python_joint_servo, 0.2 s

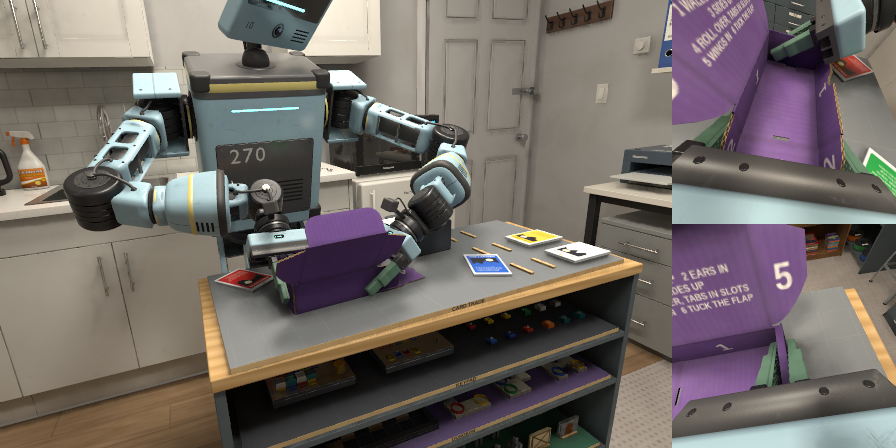R joints 83 27 -90 108 14 -82 83, 551 -79 39, 76 -2 -65, 4 -100 7, 12. L joints 86 40 -90 86 128 -39 106, 517 66 26, 3 -83 -56, -100 -3 -1, 106. Torso joints 456. Base. Camera 1167 -229 343, -89 35 -28, 38 92 -5
right.servo_j([1.457, 0.464, -1.566, 1.877, 0.243, -1.437, 1.449])
right.gripper.move(0.012)
left.servo_j([1.506, 0.693, -1.572, 1.505, 2.234, -0.675, 1.858])
left.gripper.move(0.106)
torso.move(0.456)
base.move(0.000, 0.000, 0.000)

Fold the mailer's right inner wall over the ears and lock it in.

right.servo_j([1.457, 0.453, -1.594, 1.846, 0.238, -1.427, 1.468])
right.gripper.move(0.009)
left.servo_j([1.508, 0.690, -1.569, 1.502, 2.236, -0.684, 1.852])
left.gripper.move(0.103)
torso.move(0.455)
